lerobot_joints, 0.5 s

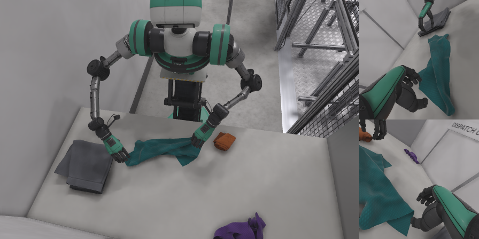R joints 52 56 -57 85 102 -44 -44, 562 -225 934, 13 18 -97, 60 77 23, 46, tips 15 16 124, 21 77 125, 4 78 125, -13 77 122, -27 80 109. L joints 4 40 -12 127 49 -70 -7, 412 158 937, 6 -7 -100, -76 65 -9, 46, tips 15 -16 124, 21 -78 126, 4 -77 125, -13 -78 122, -28 -80 109. Torso joints 324. Base. Camera 855 219 1950, -47 -16 -87, -20 98 -8
{"right_j1.pos": 51.9, "right_j2.pos": 56.2, "right_j3.pos": -57.0, "right_j4.pos": 84.6, "right_j5.pos": 101.6, "right_j6.pos": -44.2, "right_j7.pos": -44.4, "right_grip.pos": 48, "right_thumb_x.pos": 15.1, "right_thumb_y.pos": 16.5, "right_thumb_z.pos": 124.4, "right_index_x.pos": 21.2, "right_index_y.pos": 77.0, "right_index_z.pos": 125.0, "right_middle_x.pos": 3.9, "right_middle_y.pos": 77.5, "right_middle_z.pos": 125.1, "right_ring_x.pos": -12.5, "right_ring_y.pos": 77.5, "right_ring_z.pos": 121.6, "right_little_x.pos": -27.4, "right_little_y.pos": 79.8, "right_little_z.pos": 109.3, "left_j1.pos": 4.0, "left_j2.pos": 40.3, "left_j3.pos": -11.6, "left_j4.pos": 126.8, "left_j5.pos": 48.9, "left_j6.pos": -69.7, "left_j7.pos": -7.1, "left_grip.pos": 48, "left_thumb_x.pos": 15.1, "left_thumb_y.pos": -16.1, "left_thumb_z.pos": 124.5, "left_index_x.pos": 21.0, "left_index_y.pos": -77.7, "left_index_z.pos": 125.6, "left_middle_x.pos": 4.1, "left_middle_y.pos": -77.2, "left_middle_z.pos": 125.2, "left_ring_x.pos": -12.7, "left_ring_y.pos": -77.6, "left_ring_z.pos": 122.0, "left_little_x.pos": -27.9, "left_little_y.pos": -80.2, "left_little_z.pos": 109.2, "t1.pos": 324.4, "forward.pos": 0.0, "left.pos": 0.0, "turn_left.pos": 0.0}

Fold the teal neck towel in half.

{"right_j1.pos": 54.1, "right_j2.pos": 60.1, "right_j3.pos": -57.5, "right_j4.pos": 88.4, "right_j5.pos": 100.7, "right_j6.pos": -52.4, "right_j7.pos": -43.6, "right_grip.pos": 48, "right_thumb_x.pos": 15.0, "right_thumb_y.pos": 16.6, "right_thumb_z.pos": 124.4, "right_index_x.pos": 21.0, "right_index_y.pos": 77.3, "right_index_z.pos": 125.6, "right_middle_x.pos": 3.6, "right_middle_y.pos": 77.7, "right_middle_z.pos": 125.0, "right_ring_x.pos": -12.5, "right_ring_y.pos": 77.5, "right_ring_z.pos": 121.6, "right_little_x.pos": -27.4, "right_little_y.pos": 79.9, "right_little_z.pos": 109.3, "left_j1.pos": 18.8, "left_j2.pos": 30.9, "left_j3.pos": -21.3, "left_j4.pos": 117.0, "left_j5.pos": 35.9, "left_j6.pos": -76.8, "left_j7.pos": 4.7, "left_grip.pos": 48, "left_thumb_x.pos": 15.1, "left_thumb_y.pos": -15.7, "left_thumb_z.pos": 124.7, "left_index_x.pos": 20.6, "left_index_y.pos": -77.9, "left_index_z.pos": 125.6, "left_middle_x.pos": 3.9, "left_middle_y.pos": -77.5, "left_middle_z.pos": 124.5, "left_ring_x.pos": -12.8, "left_ring_y.pos": -77.6, "left_ring_z.pos": 122.0, "left_little_x.pos": -27.9, "left_little_y.pos": -80.2, "left_little_z.pos": 109.1, "t1.pos": 324.4, "forward.pos": 0.0, "left.pos": 0.0, "turn_left.pos": 0.0}
